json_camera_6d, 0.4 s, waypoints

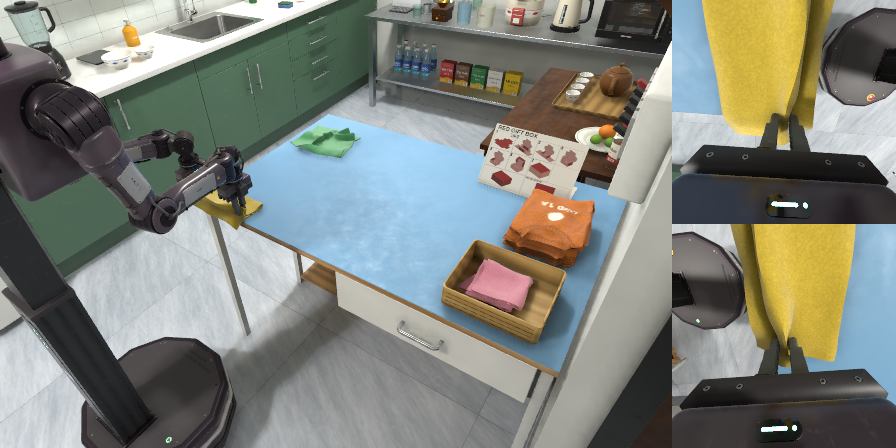R -324 -47 1529, 6 77 63, 59 -54 60, 14. L -495 -109 1632, 6 77 63, -59 54 -60, 14. Base. Camera 1739, -6 -77 -63
{"right": {"position": [-0.324, -0.047, 1.529], "rotation": [-0.803, -0.336, 0.492, 0.592, -0.536, 0.602], "gripper": 0.014}, "left": {"position": [-0.495, -0.109, 1.632], "rotation": [0.802, 0.338, -0.493, -0.594, 0.538, -0.598], "gripper": 0.014}, "base": [0.000, 0.000, 0.000]}

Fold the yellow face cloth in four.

{"right": {"position": [-0.324, -0.047, 1.529], "rotation": [-0.803, -0.336, 0.492, 0.592, -0.537, 0.601], "gripper": 0.007}, "left": {"position": [-0.495, -0.110, 1.633], "rotation": [0.802, 0.338, -0.493, -0.594, 0.538, -0.598], "gripper": 0.007}, "base": [0.000, 0.000, 0.000]}
